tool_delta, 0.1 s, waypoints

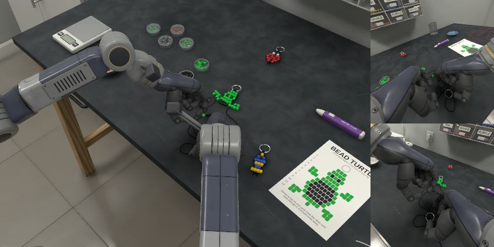R 10 696 558, -36 91 21, 51 0 86, 22, tips 17 21 107, 17 72 108, 6 44 70, -10 42 61, -22 41 55. L -8 661 597, 21 91 -37, -87 0 -50, 7, tips 17 -31 106, 18 -64 108, 6 -43 74, -10 -40 66, -22 -39 60. Camera 711, -3 75 66, 100 4 0

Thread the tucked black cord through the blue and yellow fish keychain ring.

R499506478496500509501t500500500i500501501m500500504r500499503l500499503 L502501496501497494501t500500500i499499500m500500501r500499500l500500500
